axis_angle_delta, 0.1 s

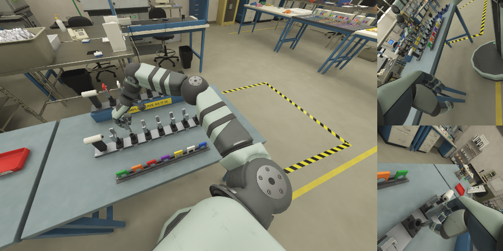R 598 -78 140, 0 -1 -100, 21 98 -1, 12, tips 13 27 104, 17 52 105, 3 50 105, -10 49 102. L 197 482 159, -8 9 -99, -61 79 12, 30, tips 13 -18 104, 17 -60 105, 3 -60 105, -11 -61 103. Base. Head -41 50. Camera 112 -49 601, 48 -42 -77, -66 -75 0

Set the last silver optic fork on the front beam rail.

right position: 0.0 0.1 -0.3; rotation: 0.14 0.00 -0.99 0.1; gripper: 0.0; thumb: -0.1 0.9 -0.3; index: 0.0 -0.5 -0.2; middle: 0.0 -0.4 -0.2; ring: 0.0 -0.2 -0.1
left position: 0.0 0.0 0.0; gripper: 2.9; thumb: -0.1 0.0 0.0; index: 0.0 0.0 0.0; middle: 0.0 0.0 0.0; ring: 0.0 0.0 0.0
base: 0.0 0.0 0.0
